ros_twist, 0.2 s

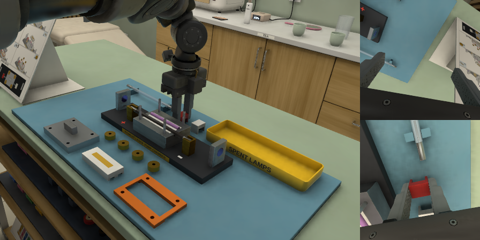R 691 -227 881, 0 0 -100, 97 -26 0, 29. L 626 70 1098, 0 0 -100, 0 100 0, 110. Camera 50 -554 1258, 78 40 -48, 49 -87 7

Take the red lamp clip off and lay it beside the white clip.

right_twist: {linear: {x: 0.000, y: 0.000, z: 0.000}, angular: {x: -0.01, y: 0.01, z: 0.00}}
right_gripper: {position: 0.043}
left_twist: {linear: {x: 0.000, y: 0.000, z: 0.000}, angular: {x: 0.00, y: 0.00, z: 0.00}}
left_gripper: {position: 0.110}
